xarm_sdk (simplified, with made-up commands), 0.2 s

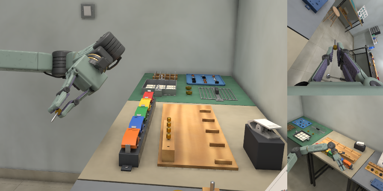R 569 -440 140, -56 -67 -49, -70 6 71, 11. Base. Camera 584 -1163 350, 24 94 -25, 97 -24 1
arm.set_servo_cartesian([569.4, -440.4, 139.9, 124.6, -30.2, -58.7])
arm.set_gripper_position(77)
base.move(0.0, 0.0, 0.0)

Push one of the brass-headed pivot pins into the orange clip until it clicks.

arm.set_servo_cartesian([578.4, -434.4, 130.9, 113.6, -31.7, -42.1])
arm.set_gripper_position(3)
base.move(0.2, 0.0, 0.0)
